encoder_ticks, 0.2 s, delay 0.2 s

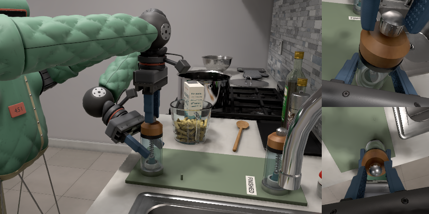R joints 122 52 -104 115 -68 93 -111, 665 -238 1077, 0 0 -100, -16 -99 0, 34. L joints 116 8 -110 120 -142 70 -70, 666 -239 988, 81 -35 -47, -40 -92 0, 57. Torso joints 523. Camera 804 -964 1311, -15 95 -28, 99 16 1
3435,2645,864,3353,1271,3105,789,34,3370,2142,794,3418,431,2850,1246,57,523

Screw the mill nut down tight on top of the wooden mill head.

3404,2649,904,3354,1260,3124,323,34,3369,2142,793,3418,429,2850,1248,47,523
